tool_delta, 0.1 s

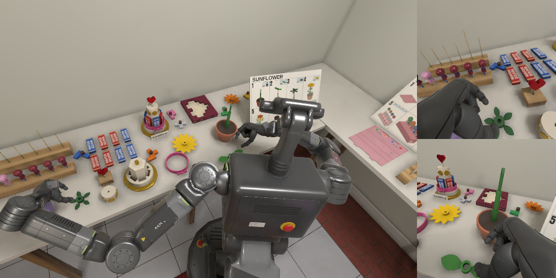R 216 790 663, -48 85 -20, -42 -2 91, 24, tips 15 20 124, 15 74 125, 6 43 74, -10 40 66, -21 39 60. L -453 800 373, 33 91 27, 64 0 -77, 24, tips 15 -20 124, 15 -74 125, 6 -44 75, -10 -40 67, -21 -39 60. Base. Camera 886, 7 76 64, 100 -8 0

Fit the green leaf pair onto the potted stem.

R502489541505497497501t500500500i500500500m500500500r500500499l500500500 L500500500500500500499t500500500i500500500m500500500l500500500 B500500500
